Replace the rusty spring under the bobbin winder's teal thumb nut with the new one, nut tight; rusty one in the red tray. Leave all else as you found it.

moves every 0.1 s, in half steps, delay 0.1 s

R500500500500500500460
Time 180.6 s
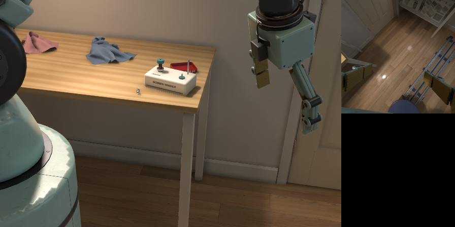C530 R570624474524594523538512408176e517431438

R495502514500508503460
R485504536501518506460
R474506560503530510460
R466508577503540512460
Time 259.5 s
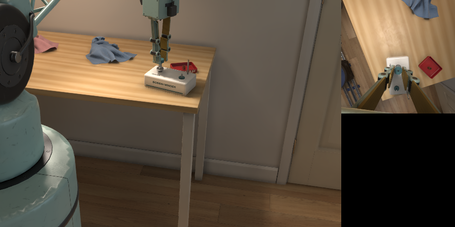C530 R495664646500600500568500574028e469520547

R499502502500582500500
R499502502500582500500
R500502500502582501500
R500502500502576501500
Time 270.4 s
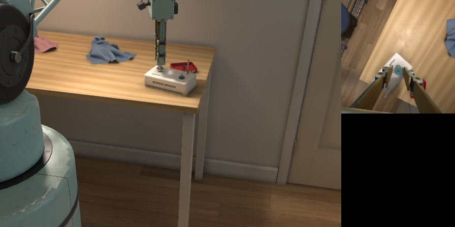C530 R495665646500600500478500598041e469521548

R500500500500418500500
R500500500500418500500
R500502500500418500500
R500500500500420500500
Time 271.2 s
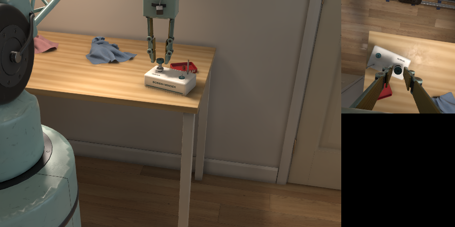C530 R495665647500600500401500511041e469521547

R500498500500418500500
R500500500500418500500
R500500500500418500500
R500500500500418500500
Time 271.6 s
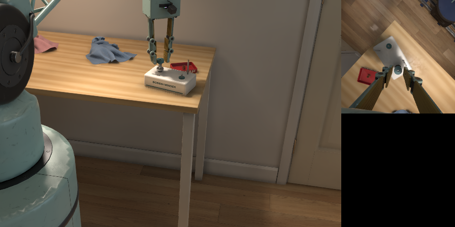C530 R495665647500600500413500451041e470521547

R500500500500418500500
R500500500500418500500
R500500500501418498500
R500500500501420498500
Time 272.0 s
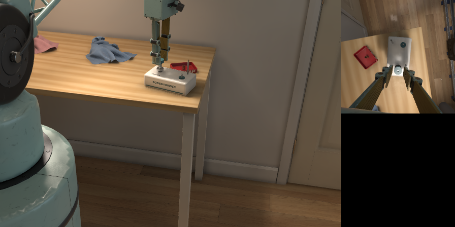C530 R495665646500600500458500409041e470521548

R500500500500420500500
R500502500500418500500
R500500500500418500500
R500498500500418500500
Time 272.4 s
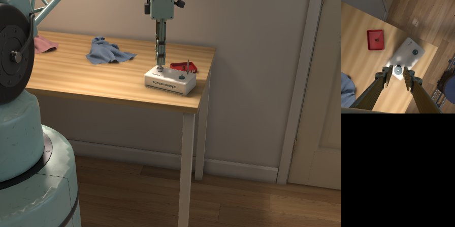C530 R495665647500600500518500402041e469521548

R500500500500424500500
R500500500500452500500
R500500500
hold
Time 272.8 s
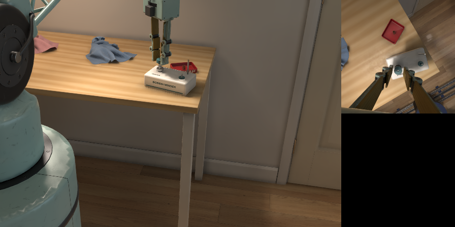C530 R495665646500600500564500423041e469521547

hold
R500500500500504500477
R500500500500510500500
R500500500500528500500
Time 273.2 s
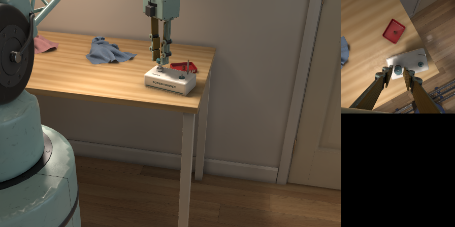C530 R495665647500600500564500423041e469521548

R500500500500546500500
R500500500500564500500
R500500500500576500500
R500500500500582500500
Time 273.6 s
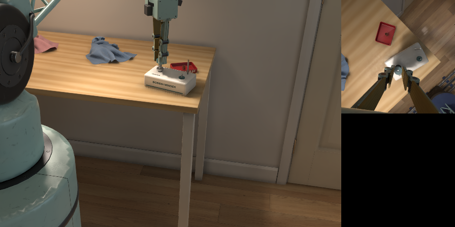C530 R495665647500600500536500407028e469521548

R500500500500582500500
R500500500500582500500
R500500500500582500500
R500500500500582500500
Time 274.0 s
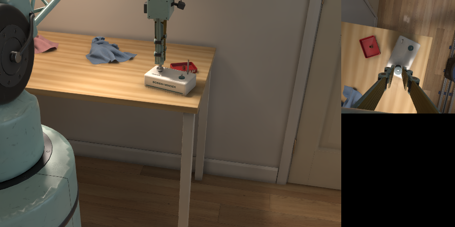C530 R495665647500600500476500403028e469521548

R500500500500582500500
R500500500500582500500
R500500500500582500500
R500500500500582500500
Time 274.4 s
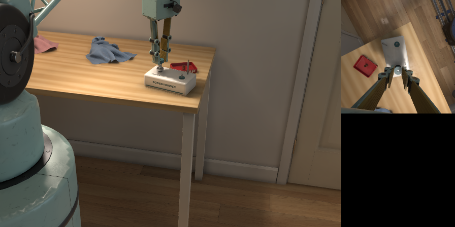C530 R495665647500600500424500435028e469521548

R500500500500582500500
R500500500500582500500
R500500500500582500500
R500500500500582500500
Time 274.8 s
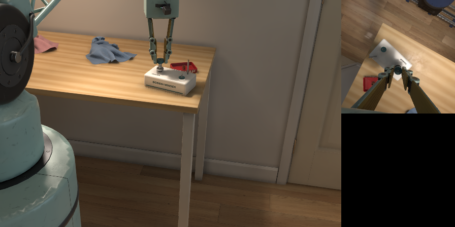C530 R495665647500600500400500491028e469521548

R500500500500582500500
R500500500500582500500
R500500500500582500500
R500500500500582500500
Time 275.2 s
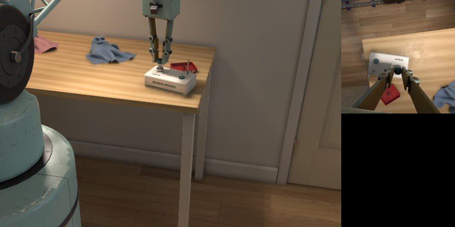C530 R495665647500600500414500551028e469521548

R500500500500582500500
R500500500500582500500
R500500500500582500500
R500500500500582500500
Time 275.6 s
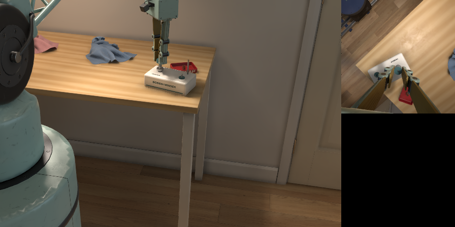C530 R495665647500600500460500591028e469521548

R500500500500582500500
R500500500500582500500
R500500500500582500500
R500500500500582500500
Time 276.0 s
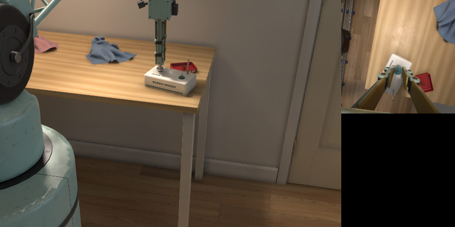C530 R495665647500600500520500598028e469521548

R500500500500582500500
R500500500500582500500
R500500500500582500500
R500500500500582500500
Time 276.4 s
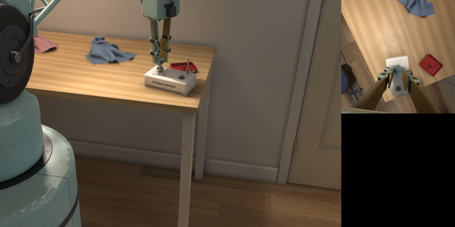C530 R495665647500600500573500568028e469521548

R500500500500582500500
R500500500500582500500
R500500500500576500500
R500500500500548500500
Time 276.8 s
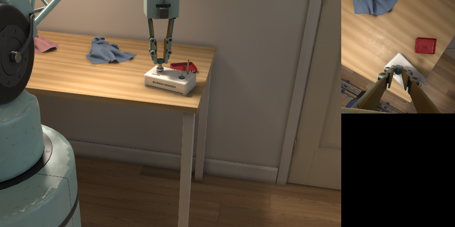C530 R495665647500600500599500513028e469521548

hold
R500500500500502500500
hold
R500500500500500500512
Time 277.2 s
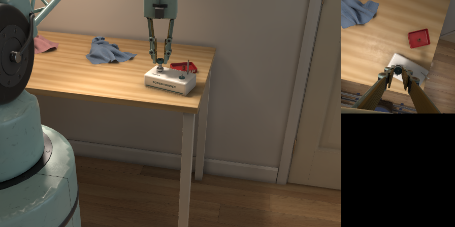C530 R495665647500600500600500491028e469521548

R500500500500496500500
R500500500500490500500
R500500500500474500500
R500500500500454500500
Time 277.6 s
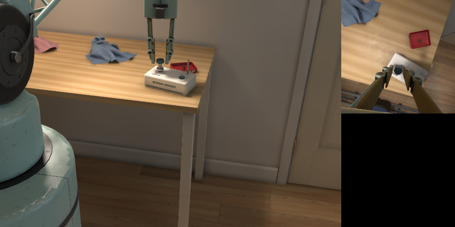C530 R495665647500600500600500497041e469521548

R500500500500436500500
R500500500500424500500
R500500500500418500500
R500500500500418500500
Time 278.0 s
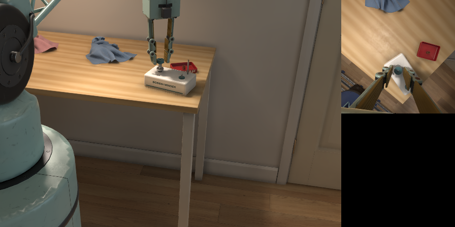C530 R495665647500600500589500545041e469521548

R500500500500418500500
R500500500500418500500
R500500500500418500500
R500500500500418500500
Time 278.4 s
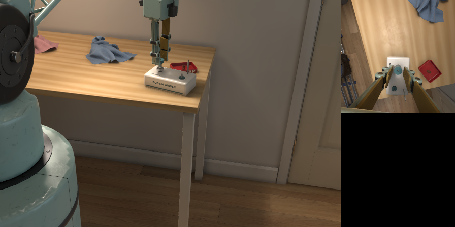C530 R495665647500600500546500589041e469521548

R500500500500418500500
R500500500500418500500
R500500500500418500500
R500500500500418500500
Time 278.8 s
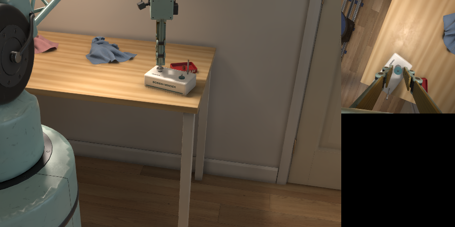C530 R495665647500600500486500599041e469521548

R500500500500418500500
R500500500500418500500
R500500500500418500500
R500500500500420500500
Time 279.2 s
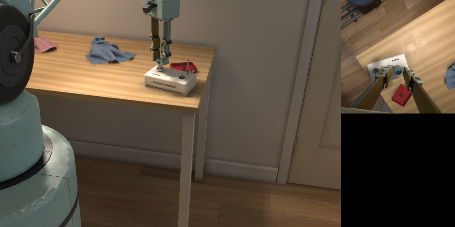C530 R495665647500600500431500572041e470521548

R500500500500418500500
R500500500500418500500
R500500500500418500500
R500500500500418500500
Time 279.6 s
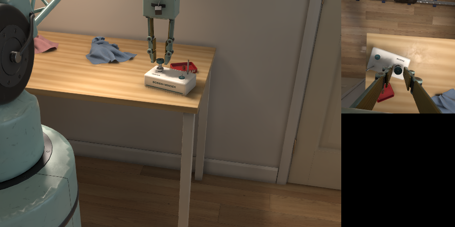C530 R495665647500600500402500519041e470521548

R500500500501418498500
R500500500501420498500
R498498499500420500500
R500500500498418499500
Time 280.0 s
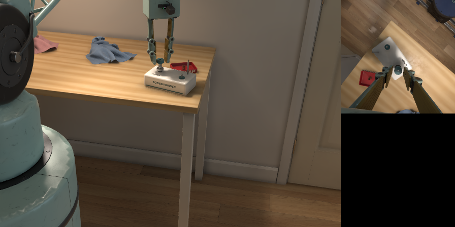C530 R495665647500600500409500458041e469521548

R500500500500418500500
R500500500500418500500
R501500498500418500500
R500500500500418500500
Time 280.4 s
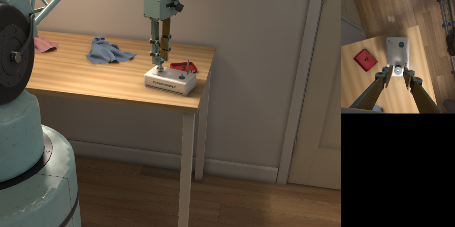C530 R495665646500600500450500413041e469521548

R500500500500418500500
R500500500500418500500
R500500500500418500500
R500500500500420500500
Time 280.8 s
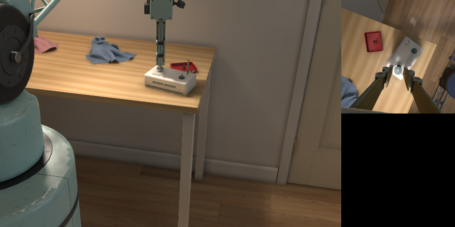C530 R495665646500600500510500401041e469521548

R500500500500420500500
R500500500500424500500
R500500500500452500500
hold
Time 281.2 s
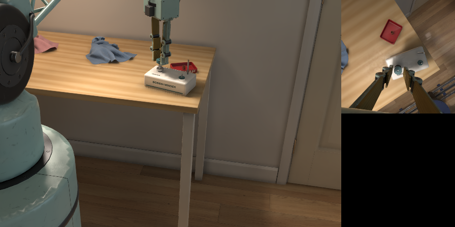C530 R495665646500600500562500422040e469521548

R500500500500498500500
hold
hold
R500500500500504500481
R500500500500510500500
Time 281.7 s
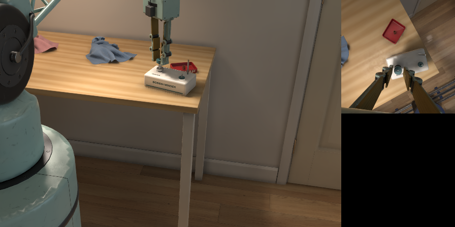C530 R495665646500600500564500423041e469521548

R500500500500528500500
R500500500500546500500
R500500500500564500500
R500500500500576500500
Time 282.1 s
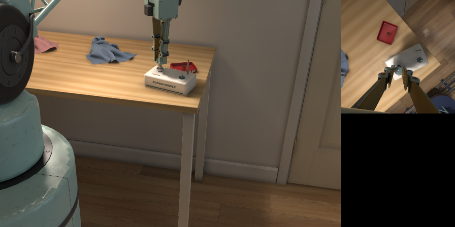C530 R495665646500600500543500410028e469521548

R500500500500580500500
R500500500500582500504
R500500500500582500500
R500500500500582500500
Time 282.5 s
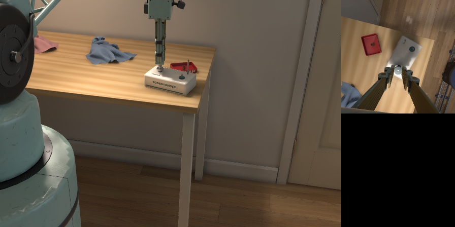C530 R495665647500600500483500401028e469521548

R500500500500582500500
R500502500500580500500
R500502500500580500500
R500502500500582500500
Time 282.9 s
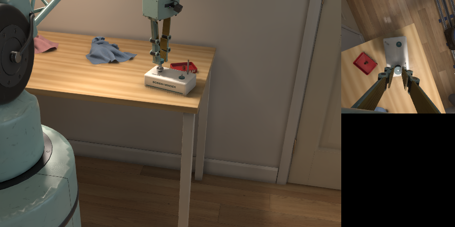C530 R495665647500600500430500429028e469521548

R500502500500582500500
R500502500500580500500
R500502500500580500500
R500502500500582500500
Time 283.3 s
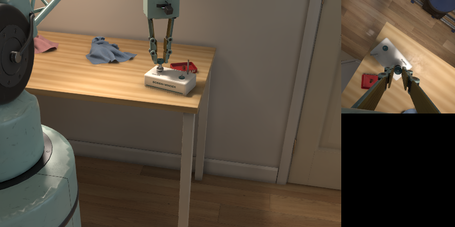C530 R495665647500600500402500482028e469521548

R500502500500582500500
R500502500500582500500
R500502500500582500500
R500502500500582500500
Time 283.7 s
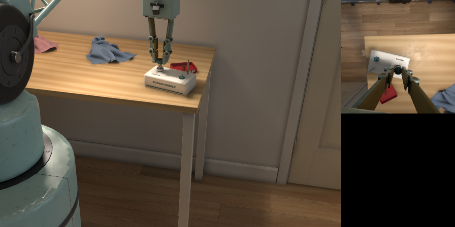C530 R495665647500600500410500543028e469521548

R498502499500580500500
R498502499500580500500
R500502500500582500500
R500500500500582500504
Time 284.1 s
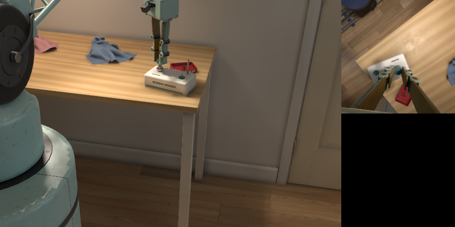C530 R494665646500600500450500587027e469521548

R500500500500582500500
R500500500500582500500
R500500500500584500500
R500500500500586500500
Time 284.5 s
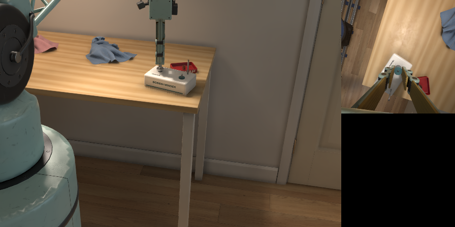C530 R494665647500600500508500600027e469521548

R501502498500586500500
R501502498500580500500
R501502498500550500500
R500500500500518500500
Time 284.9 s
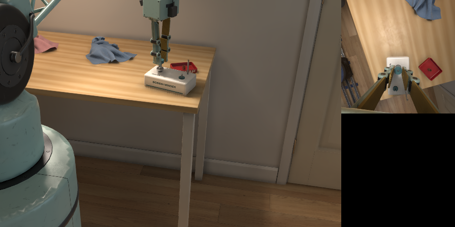C530 R495665646500600500562500579029e469521548

hold
R499500502500500500504
R499500502500500500490
R499500502500502500500
R499500502500510500500
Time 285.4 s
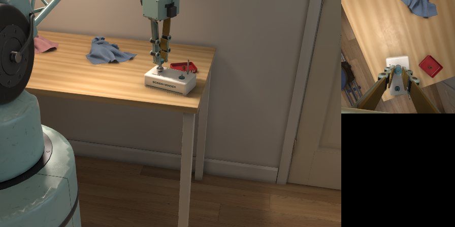C530 R495665646500600500564500577028e469521548

R499500502500530500500
R500500500502546501500
R500500500502534501500
hold
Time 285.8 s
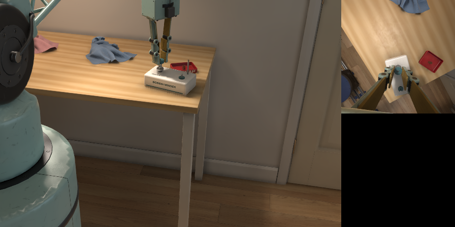C530 R494665647500600500578500563027e469521548

hold
hold
R501500498498504499523
hold
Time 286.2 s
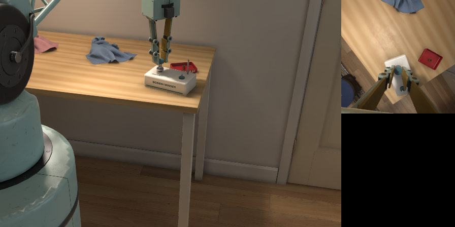C530 R494665647500600501581500559027e469521548

hold
R500500500500502500500
hold
hold
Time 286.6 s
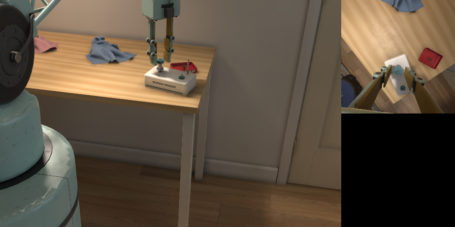C530 R495665646500600500581500558050e469521548

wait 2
R500484500
R498468499
R497448490506500499500
R495442481514500498500
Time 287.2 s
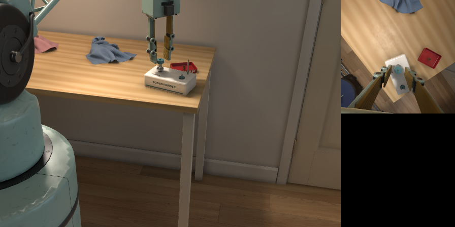C530 R495662646500600500582500558050e469518547

R492444471522500494500
R491458465526500492500
R491468463528500494500
R491464460530500493500
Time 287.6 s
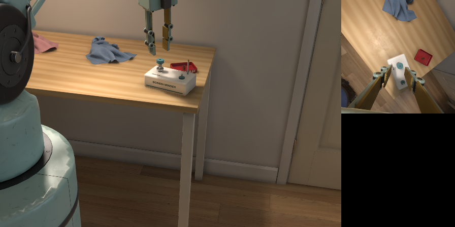C530 R493652641504599515581488557050e467494539

R491464463528500494500
R492474471522500494500
R495486484512500497500
R498494493
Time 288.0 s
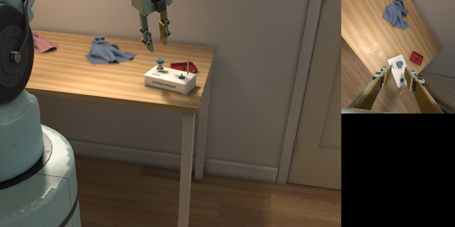C530 R491645633509593537580471552050e464476529

hold
hold
hold
hold
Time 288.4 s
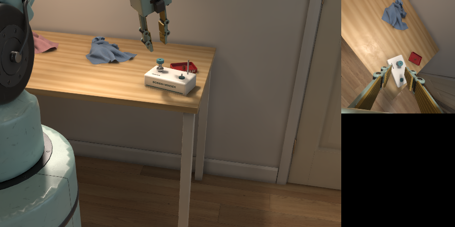C530 R491644632510592538580470552050e464474528

hold
hold
hold
hold
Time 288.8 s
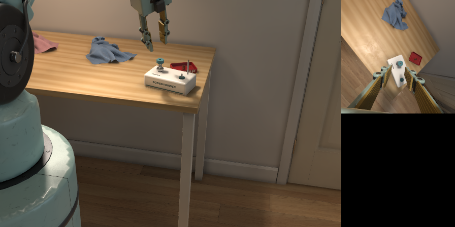C530 R491644632510592538580470552050e464475528

hold
hold
hold
hold
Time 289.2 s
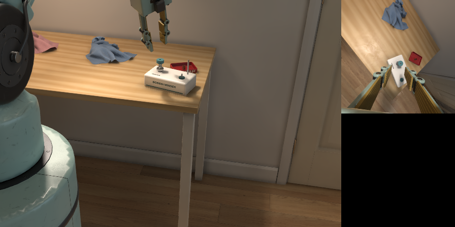C530 R491644632510592538580470552050e464475528

done
